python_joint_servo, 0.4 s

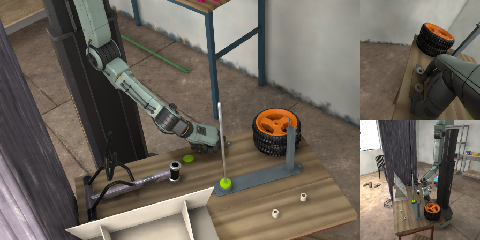R joints -15 -6 77 40 -57 -59, 375 220 714, -18 10 -98, 49 87 0, 19, tips 22 30 129, 23 83 130, 8 53 90, -14 48 80. Torso joints 776. Base. Camera 1481 -362 1959, -69 30 -66, 49 86 -12
arm.servo_j([-0.269, -0.108, 1.345, 0.702, -0.992, -1.037])
arm.gripper.move(0.019)
arm.move_thumb(0.022, 0.030, 0.129)
arm.move_index(0.023, 0.083, 0.130)
arm.move_middle(0.008, 0.053, 0.090)
arm.move_ring(-0.014, 0.048, 0.080)
torso.move(0.776)
base.move(0.000, 0.000, 0.000)

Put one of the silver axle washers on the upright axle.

arm.servo_j([-0.268, -0.108, 1.346, 0.703, -0.993, -1.038])
arm.gripper.move(0.011)
arm.move_thumb(0.022, 0.035, 0.129)
arm.move_index(0.024, 0.076, 0.130)
